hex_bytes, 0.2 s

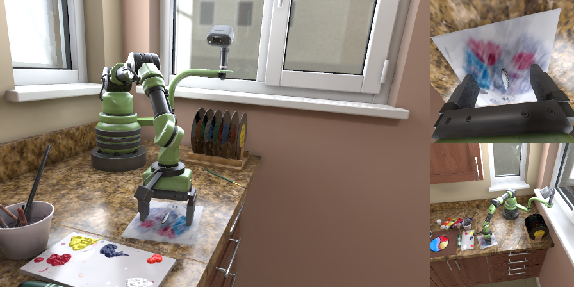R -86 318 550, 0 100 0, -100 0 9, 91. Camera 332, 2 26 97, 100 -6 0

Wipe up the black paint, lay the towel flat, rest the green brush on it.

82E81C800800800800243
